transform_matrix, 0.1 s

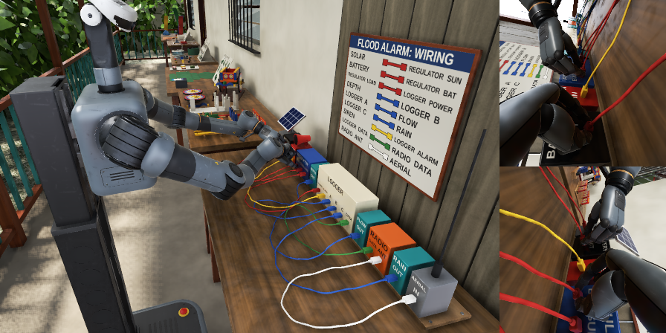R 692 188 880, 67 -6 -74, 29 94 19, 0, tips 13 35 123, 24 58 124, 6 45 64, -14 43 57. L 707 340 881, 69 -4 -72, -14 97 -19, 1, tips 14 -34 123, 24 -58 125, 6 -45 63, -14 -43 56. Base. Camera 118 -926 1499, 29 84 -45, 95 -32 -1
right matrix: -0.687 0.292 0.665 0.692 0.344 0.937 -0.057 0.188 -0.640 0.190 -0.744 0.880; gripper: 0.000; thumb: 0.013 0.035 0.123; index: 0.024 0.058 0.124; middle: 0.006 0.045 0.064; ring: -0.014 0.043 0.057
left matrix: -0.710 -0.142 0.690 0.707 -0.234 0.971 -0.041 0.340 -0.665 -0.190 -0.722 0.881; gripper: 0.001; thumb: 0.014 -0.034 0.123; index: 0.024 -0.058 0.125; middle: 0.006 -0.045 0.063; ring: -0.014 -0.043 0.056
base: 0.000 0.000 0.000

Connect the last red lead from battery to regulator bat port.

right matrix: -0.687 0.299 0.662 0.707 0.345 0.936 -0.064 0.183 -0.639 0.185 -0.747 0.875; thumb: 0.020 0.062 0.112; index: 0.023 0.033 0.111; middle: 0.006 0.045 0.063
left matrix: -0.710 -0.149 0.688 0.722 -0.239 0.970 -0.037 0.338 -0.663 -0.191 -0.724 0.878; gripper: 0.000; thumb: 0.022 -0.063 0.110; index: 0.022 -0.029 0.111; middle: 0.006 -0.045 0.064
